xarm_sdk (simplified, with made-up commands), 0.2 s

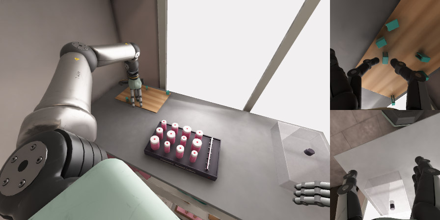R 453 -252 149, 0 0 -100, 0 100 0, 126, tips 0 -75 145, 23 74 147, 0 74 147, -23 74 147. L 529 645 51, 3 4 -100, 67 74 5, 25, tips 0 22 145, 23 -103 129, 0 -21 147, -23 -101 131. Base. Head 40 44. Camera 117 55 590, 55 47 -69, 65 -76 0
right.set_servo_cartesian([452.9, -252.0, 149.0, -179.9, -0.1, 180.0])
right.set_gripper_position(850)
right.move_thumb(0.0, -75.3, 145.1)
right.move_index(23.0, 73.7, 146.7)
right.move_middle(0.0, 73.7, 146.7)
right.move_ring(-23.0, 73.7, 146.7)
left.set_servo_cartesian([529.2, 645.0, 50.8, 176.9, -0.2, 137.5])
left.set_gripper_position(166)
left.move_thumb(0.0, 21.6, 144.5)
left.move_index(23.0, -102.8, 128.8)
left.move_middle(0.0, -20.7, 146.7)
left.move_ring(-23.0, -100.6, 131.1)
base.move(0.0, 0.0, 0.0)
head.move(40.3, 43.6)

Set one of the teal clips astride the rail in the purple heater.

right.set_servo_cartesian([452.9, -252.1, 149.0, -180.0, -0.1, 180.0])
left.set_servo_cartesian([529.1, 644.7, 40.4, 176.8, -0.1, 137.5])
left.set_gripper_position(133)
left.move_thumb(0.0, 18.6, 144.5)
left.move_index(23.0, -103.1, 128.9)
left.move_middle(0.0, -16.7, 146.7)
left.move_ring(-23.0, -103.3, 128.4)
